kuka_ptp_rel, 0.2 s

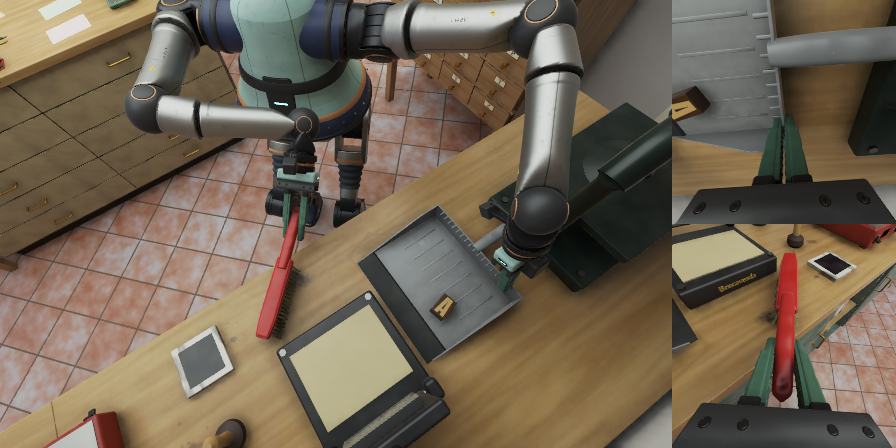R joints 94 -10 -102 98 -136 94 111, 453 112 52, 78 1 -62, 1 -100 0, 22. L joints -40 118 18 79 -74 61 -132, 471 555 34, 18 17 -97, -71 71 -1, 2. Torso joints 273. Camera 685 315 673, -39 -17 -90, -22 97 -9

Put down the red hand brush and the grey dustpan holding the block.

R: PTP_REL {A1 -0.19, A2 -0.01, A3 -0.04, A4 -0.23, A5 0.07, A6 -0.20, A7 -0.12}
R: GRIP(0.2)
L: PTP_REL {A1 -0.08, A2 0.09, A3 -0.15, A4 0.22, A5 -0.27, A6 -0.23, A7 0.32}
L: GRIP(0.0)
